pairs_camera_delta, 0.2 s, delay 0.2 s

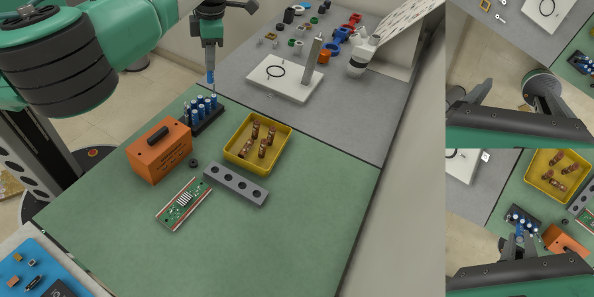R -32 -216 685, -4 63 77, 13 77 -62, 17. L -37 -543 794, -3 63 78, -19 76 -62, 110. Camera 582, 3 -63 -78

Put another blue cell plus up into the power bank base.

R: position x=-14 y=+6 z=+52 rotation rx=+0.2 ry=+0.0 rz=+0.0 grip=-8 | L: position x=+0 y=+0 z=+0
